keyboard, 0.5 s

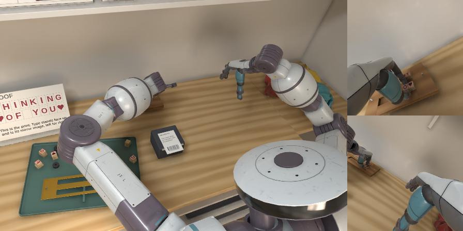R 356 772 950, 0 100 0, -39 0 92, 119, tips 21 -14 152, 30 130 154, 6 130 155. L -27 971 1013, -2 100 4, 47 5 -88, 7, tips 21 -40 153, 23 -78 155, 9 -56 78. Base. Camera 1018, 9 72 69, 99 -12 0

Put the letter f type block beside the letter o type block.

L> a14 r40 s14 e2 z4 thumb 0 3 0 index -1 -4 0 middle 0 1 6
